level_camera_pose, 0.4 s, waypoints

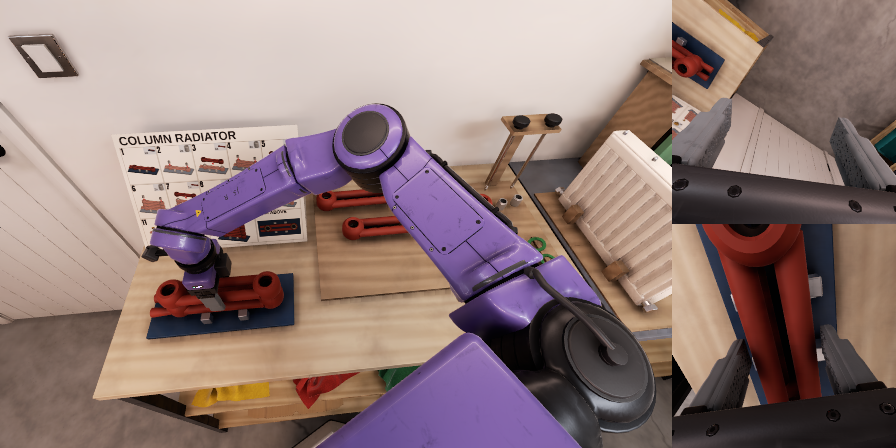R -250 612 305, 0 100 1, -10 -1 99, 67. L -540 235 74, 0 100 0, -84 0 -54, 94. Base. Head -33 52. Camera 695, 0 78 62, 100 0 0
R437653326500600501490499599067 L365559268500600500416500446094 B500500500 E500500

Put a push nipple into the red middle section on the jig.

R440642327500600501489499599067 E501500
